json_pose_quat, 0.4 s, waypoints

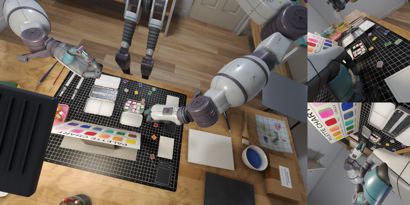R 623 -28 247, 7 77 64, 8 63 -77, 9, tips 24 37 133, 26 78 135, 9 54 93. L 673 246 7, 0 -4 -100, -5 100 -4, 9, tips 24 -37 133, 26 -79 135, 9 -55 93. Base. Camera 947 177 654, -49 5 -87, -21 96 17
{"right": {"position": [0.623, -0.028, 0.247], "rotation": [0.904, -0.425, 0.016, -0.053], "gripper": 0.009, "thumb": [0.024, 0.037, 0.133], "index": [0.026, 0.078, 0.135], "middle": [0.009, 0.054, 0.093]}, "left": {"position": [0.673, 0.246, 0.007], "rotation": [0.003, 0.023, -1.000, 0.018], "gripper": 0.009, "thumb": [0.024, -0.037, 0.133], "index": [0.026, -0.079, 0.135], "middle": [0.009, -0.055, 0.093]}, "base": [0.000, 0.000, 0.000]}

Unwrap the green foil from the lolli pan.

{"right": {"position": [0.623, -0.028, 0.248], "index": [0.026, 0.078, 0.136]}, "left": {"position": [0.673, 0.245, 0.006], "rotation": [0.002, 0.023, -1.000, 0.018], "gripper": 0.005, "thumb": [0.024, -0.041, 0.133], "index": [0.026, -0.075, 0.135], "middle": [0.009, -0.055, 0.092]}}
